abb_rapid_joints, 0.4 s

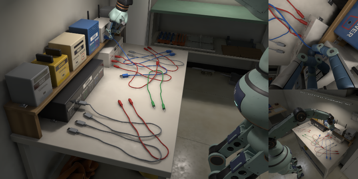R joints 15 52 59 8 45 -20, 706 -169 147, 32 0 -95, 95 0 32, 13, tips 0 29 102, 8 -1 145, -6 -3 143. Torso joints 307. Base. Camera 324 915 565, 19 -82 -54, -97 -25 4
MoveAbsJ [14.9,52.0,59.5,8.5,45.2,-19.9], vmax, fine, tool0;
g_MoveTo 12.6;
Set_thumb [0.0,28.6,102.3];
Set_index [8.0,-0.8,145.4];
Set_middle [-5.5,-3.1,143.4];
Set_torso [306.9];
Set_base [0.0,0.0,0.0];

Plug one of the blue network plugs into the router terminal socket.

MoveAbsJ [14.6,55.4,53.0,7.8,48.2,-18.8], vmax, fine, tool0;
g_MoveTo 29.6;
Set_thumb [0.0,28.7,102.2];
Set_index [-3.5,15.4,143.3];
Set_middle [-7.2,23.6,149.0];
Set_base [-0.2,0.0,0.0];
